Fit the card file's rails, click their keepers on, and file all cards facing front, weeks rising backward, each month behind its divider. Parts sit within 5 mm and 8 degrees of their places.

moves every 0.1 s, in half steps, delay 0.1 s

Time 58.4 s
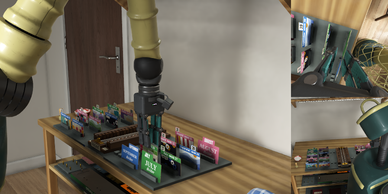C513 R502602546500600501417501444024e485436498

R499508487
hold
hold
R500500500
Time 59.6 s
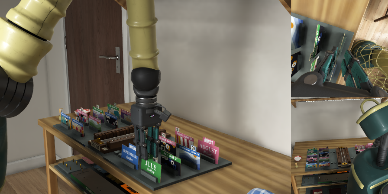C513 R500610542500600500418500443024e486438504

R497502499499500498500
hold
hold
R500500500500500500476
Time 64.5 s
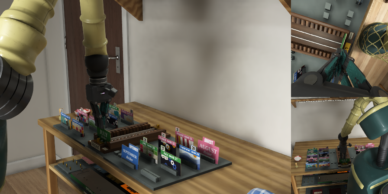C513 R457607608502600501418502443001e455443551

hold
R500500500500500500514
R500500500500500500507
hold
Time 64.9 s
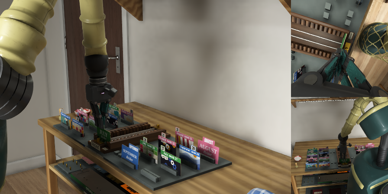C513 R457607608502600501418503443004e455442551

hold
R499496498
R499480498
R506466494
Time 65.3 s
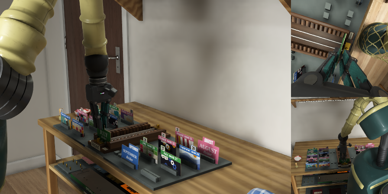C513 R457607608502600501418503443013e455442551

R531464471
R558470446500500500511
R575480431498500501500
R577490427
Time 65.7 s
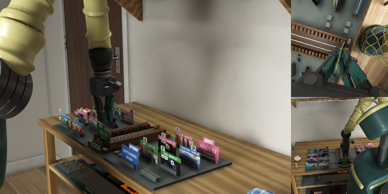C513 R466599600502600502418503443020e462437537

R577494427
R577496427498500501500
R577498427
R579502426
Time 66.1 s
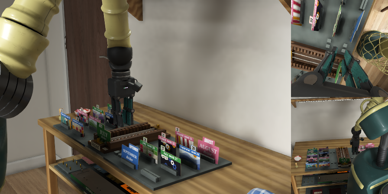C513 R481598585501600501418501443024e472436525

R577500427
R577500427
R579504426498500501500
R578508429
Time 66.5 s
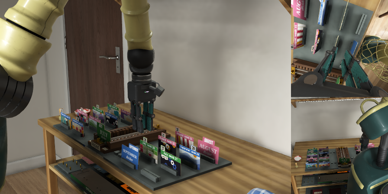C513 R499598569500600501418501443024e482437509

R569518437
R554524451
R532522472
R512516490
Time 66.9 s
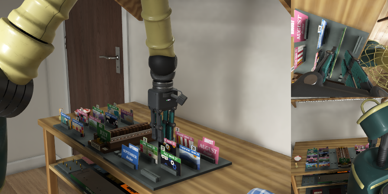C513 R514602555499600501418500443024e492441497

R502508499
hold
hold
hold
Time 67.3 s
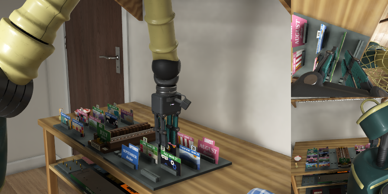C513 R515604554500600500418500443024e493442498

R500510500
R500518500
R500522500
R500524500
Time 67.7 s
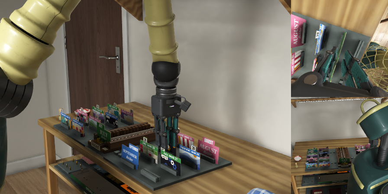C513 R515606554500600500418500443024e493443500

R497520499
R498512501
R499506498497502499500
hold
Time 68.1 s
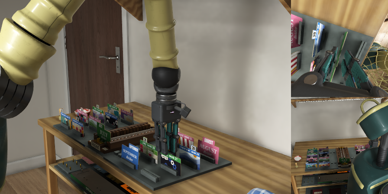C513 R515611553500600500418500443024e495445505

R498498501500500500500
R498498501500500500476
R500500500500500500500
hold
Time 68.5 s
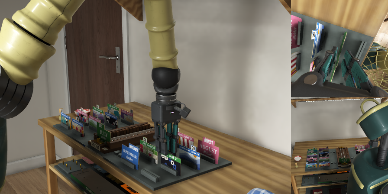C513 R515611553500600499418500443014e495445505

hold
R498496501
R498480501
R498458501
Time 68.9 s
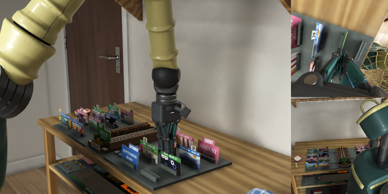C513 R515611554500600499418500443000e495445505

R497436502
R492424505
R471430528501500502500e469472456
R449444554e471480488
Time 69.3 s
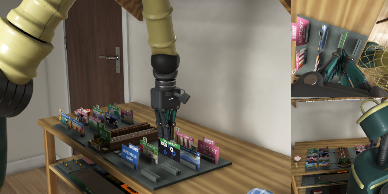C513 R514598554500600500418500443000e489438495

R435466570502498503500e473484524
R428484577505500504500e479490545
R426498578505500504500e482498554
R425504576505500504500e484502560
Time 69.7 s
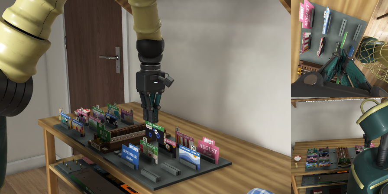C513 R501589568499600501418500443000e482434499

R426508578505500504500e482504561
R426510578505500504500e482506564
R426510578505500504500e480508565
R425510576507500503500e478508566
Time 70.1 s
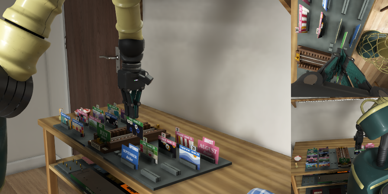C513 R485591585497600504418500443000e477435513

R425514576507500503500e478512566
R428516577505500504500e475516566
R435518570e476518563
R447520558504500502500e479516556
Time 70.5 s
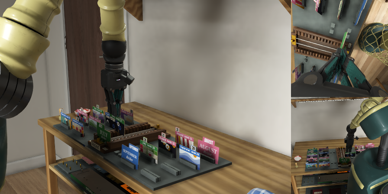C513 R467594604495600507418500443000e469438532

R465518534
R485514514
R498508504
hold
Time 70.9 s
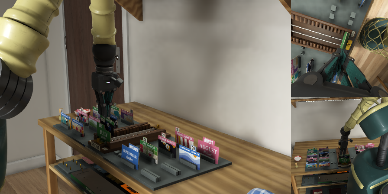C513 R461597610495600508418500443000e466439538

hold
hold
R500510500
R502518499
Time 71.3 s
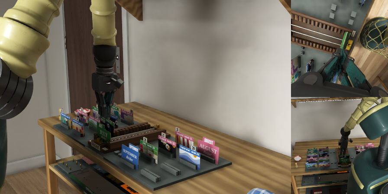C513 R461598610494599508418500443000e467440538

R502518496
R503514493
R501514497496500498500
R497516502492500495500
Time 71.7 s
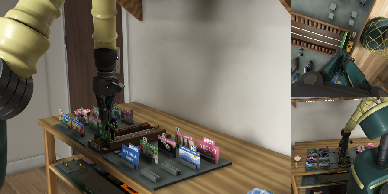C513 R461602610494600508418500443000e467442542

R495522508490500492500
R494524509490500492500
R494518506491500494500
R498512504
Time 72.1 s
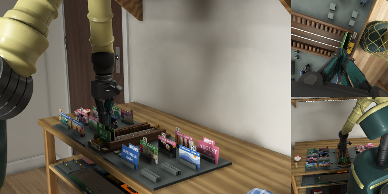C513 R460606611499600502418500443000e461444549

R498506501499500498500
hold
R500498500
hold
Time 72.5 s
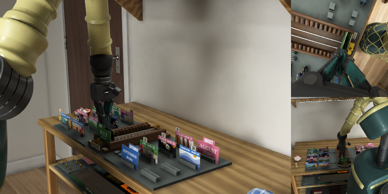C513 R460607611500600500418500443000e459444552

hold
hold
R500500500500500500514
R500500500500500500503
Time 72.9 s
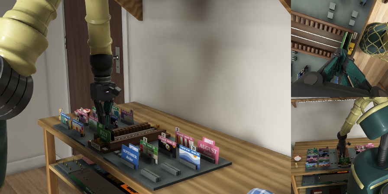C513 R460607611500600500418500443000e459445552

hold
hold
R499490498
R499472498
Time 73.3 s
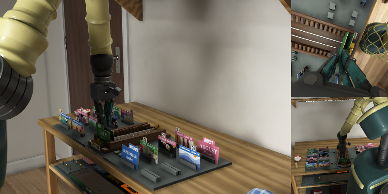C513 R460607611500600500418500443008e459444551

R516464485
R543468460
R565478442500500500516
R575492431
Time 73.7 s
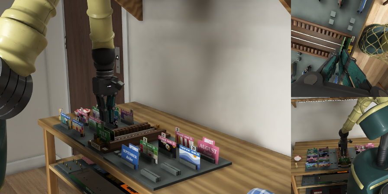C513 R465601607501600500418500443008e462440544

R576498430
R576504430
R578506429500500500500
R578506429
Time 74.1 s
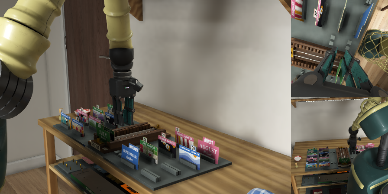C513 R482600592500600500418500443024e473439530

R573510432
R563512443
R545514459
R525512479
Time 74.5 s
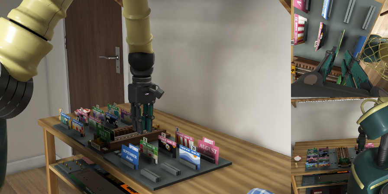C513 R498602577499600501418500443024e483440518

R507508493
R500504500
hold
hold
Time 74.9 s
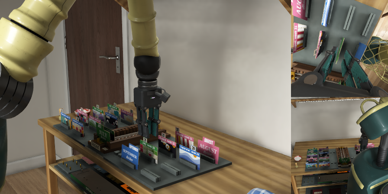C513 R501604574500600500418500443024e485441517

R500508500
R498518501
R499524503
R501524502
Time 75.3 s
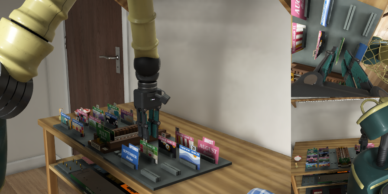C513 R501607574500600500418500443024e486443521

R500518500
R499512498
R498506501
hold
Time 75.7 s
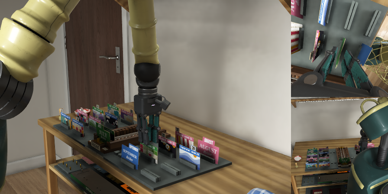C513 R501611574500600500418500443024e487445523

hold
R500498500500502500476
hold
hold
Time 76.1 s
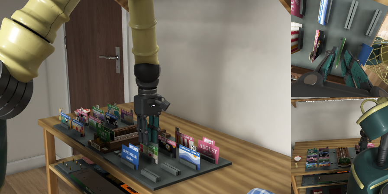C513 R501611575500600500418500443018e487445523

hold
R500496500
R499480498
R497458499
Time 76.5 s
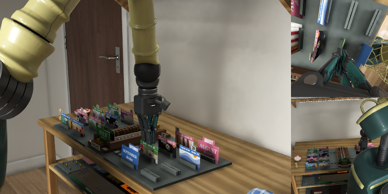C513 R501610575500600500418500443000e486443522

R493440504
R487434513
R463450538501498502500
R437470564502498503500
